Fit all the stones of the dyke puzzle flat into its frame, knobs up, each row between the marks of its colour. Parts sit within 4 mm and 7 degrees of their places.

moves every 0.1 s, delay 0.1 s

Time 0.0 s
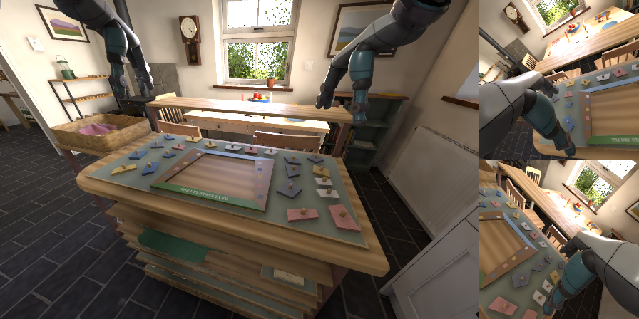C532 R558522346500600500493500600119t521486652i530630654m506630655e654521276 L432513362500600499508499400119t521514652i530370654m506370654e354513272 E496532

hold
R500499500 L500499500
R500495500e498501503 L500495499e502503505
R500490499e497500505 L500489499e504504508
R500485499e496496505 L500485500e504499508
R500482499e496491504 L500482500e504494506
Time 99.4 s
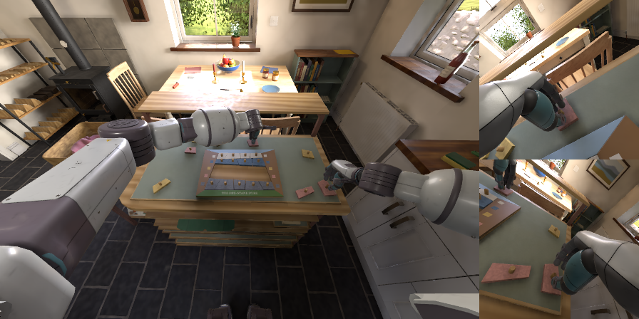C549 R599647348501600506516494599026t522535653i534581655m509582654e671553240 L519654425500600506499506400011t522457654i533425654m509426654e422576334 E500549

L501500500t500495500i500504500m500505500
L500502499t499495500i500504500m500505500
R500501500 Lt499495500i500505500m500505500
Lt500498499i500501500m500501500
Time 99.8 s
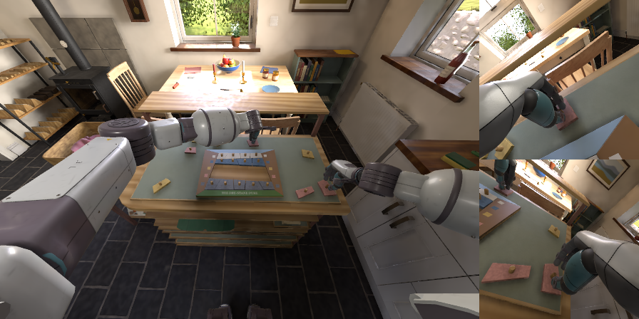C549 R599647348501600506516494599026t522535653i534581655m509582654e671553240 L519654425501600506499506400002t522453654i534429655m509431655e423575334 E500549

Lt501494498i499502499m500501499
Lt500494497m500501498
Lt500493498i499503499m500503499
L500499500t500495499
L500494500
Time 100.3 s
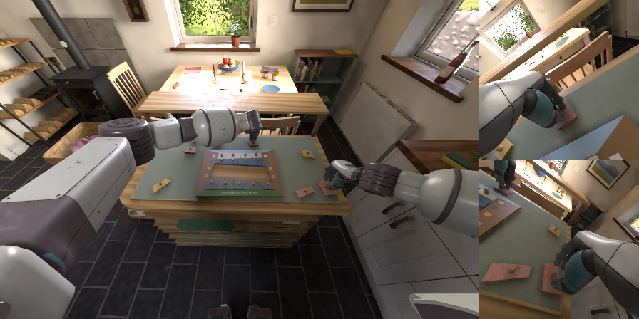C549 R599647348500600506515494599026t522535653i534581655m509582654e671553240 L519654425500600506499506400001t521451653i533429655m509431654e422575334 E500549

L500488499i500503499
L501481497500503500500
L501478492499507501500
L501479486499512500500
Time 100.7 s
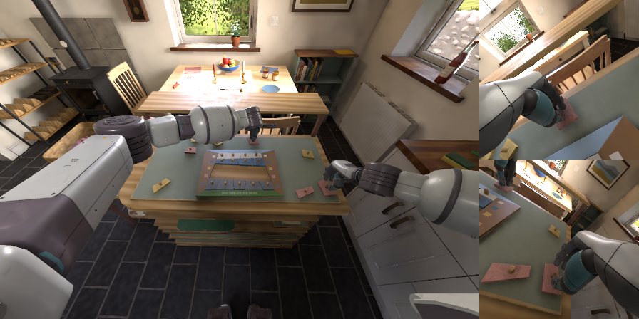C549 R599647348500600506516494599026t522535653i534581655m509582654e671553240 L520649424501600506496506400000t521452654i534430655m509432655e421573334 E500549

L502483479500517500500e475486497
L502491472500523500500t500494498e472488495
L503496469499526500500t500493498i499503499e472491493
L503500468499527499500m500503498e474492493
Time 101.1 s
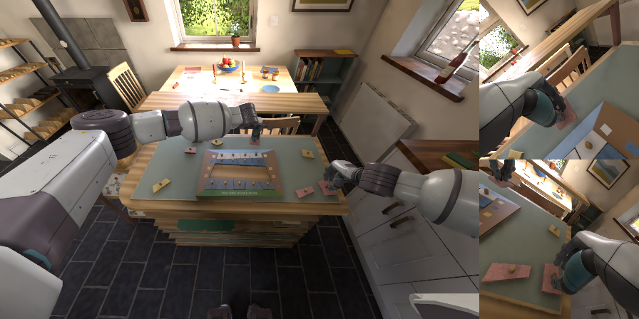C549 R599647348500600506515494599026t522535653i534581655m509582654e671553240 L521643415501600506470506405000t522451654i534430655m509432655e412568333 E500549

L504501468499528499500
L503501468499528499500
L503500468499528499500
L503500468499528499500
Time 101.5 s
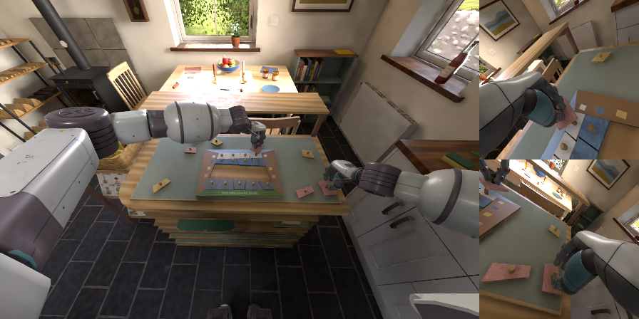C549 R599647348500600506515494599026t522535653i534581655m509582654e671553240 L522643402504600505435506424000t522451654i534430655m509432654e402565330 E500549

L504500468499527500500
L504501468499527500500e494487500
L504500468499528500500
L504500469499528499500
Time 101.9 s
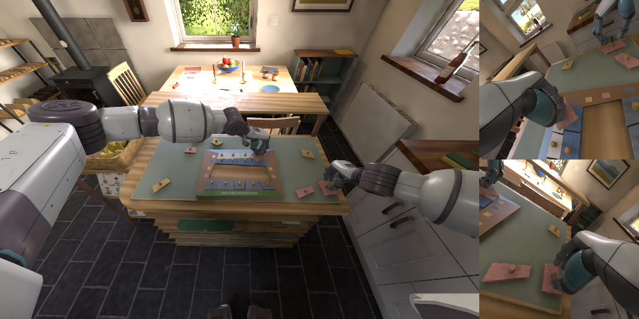C549 R599647348500600506515494599026t522535653i534581655m509582654e671553240 L524643388505600503411506455000t522451654i534430655m509432654e398560329 E500549

L504500469498527499500
L504501469498527500500
L504501469499527500500
L504505471499525500500e506515500
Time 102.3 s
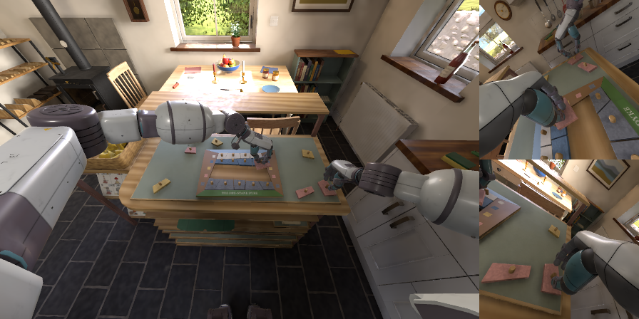C549 R599647348501600506515494599026t522535653i534581655m509582654e671553240 L526643375506600500400506493000t522451654i534430655m509432654e397562328 E500549

L504508475499522500500e508513501
L503510483499516500500e508512501
L502510490499509500500e506510500
L500508495499504500500e504506499
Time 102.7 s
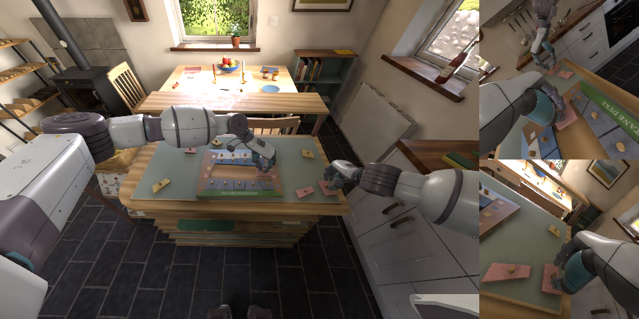C549 R599647348500600506516494599026t522535653i534581655m509582654e671553240 L527646366506600499402506520000t522451654i534430655m509432654e399567328 E500549

L500504498499502500500
hold
hold
hold
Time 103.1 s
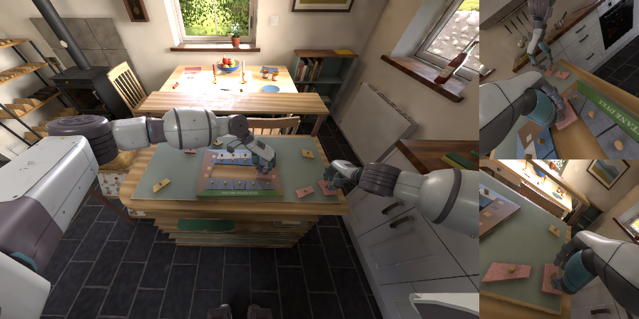C549 R599647348501600506516494599026t522535653i534581655m509582654e671553241 L527648365506600497403506523000t522451654i534430655m509432654e400569328 E500549

hold
hold
R500505500t500501500i500498500m500498500 L500503499500499501500
R500510501t500504500i500494500m500495500 L500506499500498502500
R500513501t500504500 L500509499
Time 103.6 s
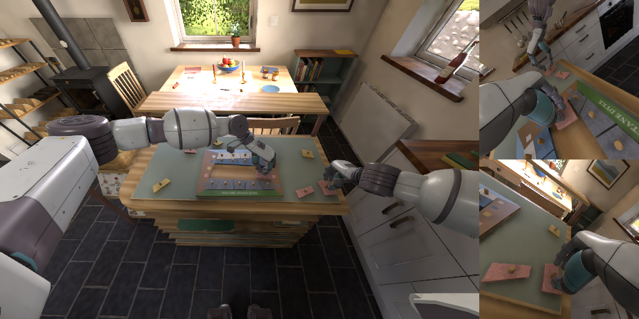C549 R599648349501600506516494599026t522535653i534581655m509582654e671554241 L527648365505600497403506522000t522451654i534430655m509432654e400569328 E500549

R500511500t500504500i500494500m500495500 L501508500
R500509499t500504500i500494500m500495500 L502507499
R500505500t500504500i500494500m500495500 L503505497
R501502500t499504500i500494500m500495500 L502504497
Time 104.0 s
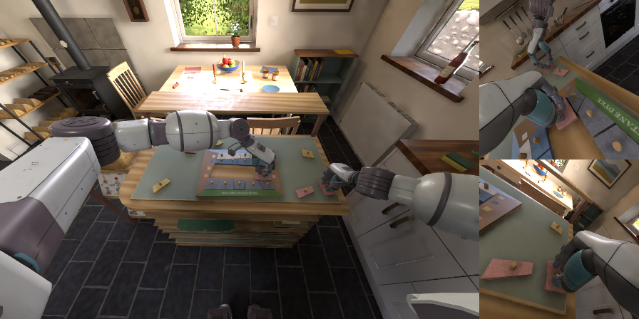C549 R598653348500600506516494599014t522539653i534573655m509575655e670556242 L527651364504600497402505521000t522451654i534430655m509432654e401571328 E500549

Rt499504500i500494500m500495500 L501504499
Rt500504500i500495500m500495500 L500503500
R500501500t500504500m500495500
Rt500501500m501500500
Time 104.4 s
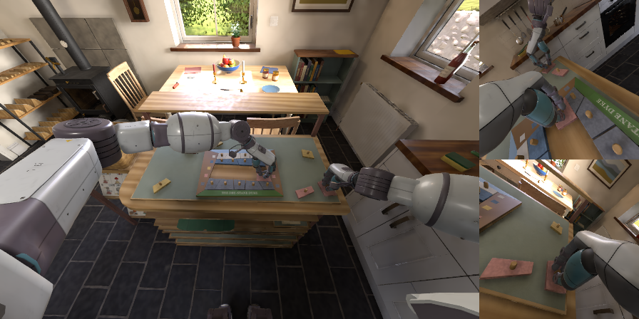C549 R599653349500600506516494599004t521544653i534567655m509569655e670556242 L528653364504600497402505521000t522451654i534430655m509432654e402571328 E500549

Rt501504499i499496499m500499499
hold
Rt501505499i499496499m500497499
R500499501
R500494501t500505499i499496499 L500502501t500498499i500500499m500499500
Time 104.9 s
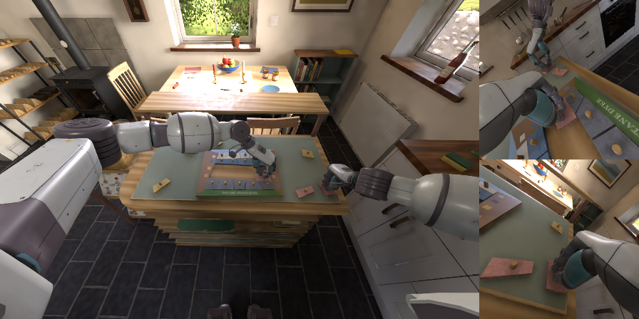C549 R599653349500600506516494599000t521545653i534565655m509568654e670556242 L528653364504600497402505521000t521451654i534430655m509432654e402572328 E500549

R499488500 L500503501t500507499i500494500m500492500
R496481501500499500500 Lt500514500i500490500m500487500
R492477502500497500500 L500502500t500515500i500490500m500487500
R484479504500493500500 L499501500t499515501m500493500
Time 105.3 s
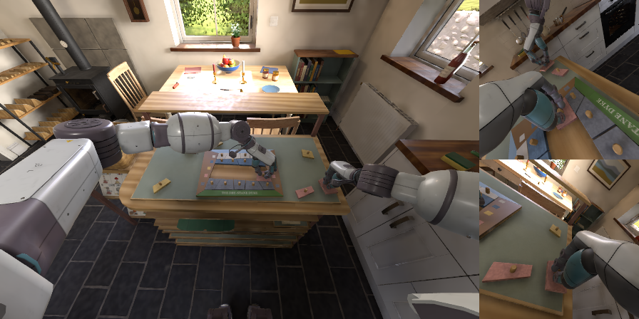C549 R598647349500600507515493599000t521545654i534564655m509567655e670554241 L528653364504600497402505521013t522456652i534423654m509423654e402572329 E500549

R476483504500490500500 L498499500t499512501
R469490506500487500500 L498494501t499509501i500500501
R466496507500485500500e496507517 L498487501500499500500t500505500
R465500507499485500500e495508520 L494480500500497500500t500498500i500501500e490484500
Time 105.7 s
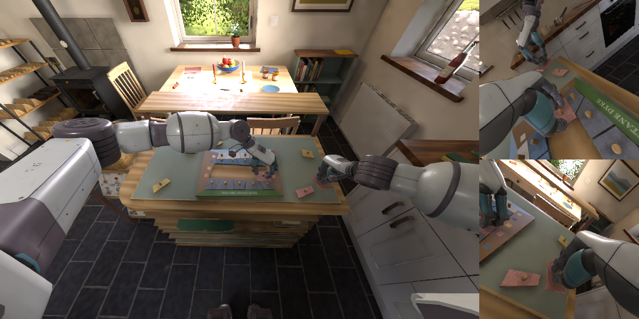C549 R587641350500600507499493600000t521545654i534564655m509567655e670555243 L528651364504600497402505521031t521470653i534418655m509418654e401571328 E500549

R465500507500485500500e494509521 L486479498500494500500t501495500
R465500506500484501500t501506498 L471485496500489500500
R464501505500484501500 L457496494500484500500
R463500506500485500500 L445500494500480499500t500499500e445486470
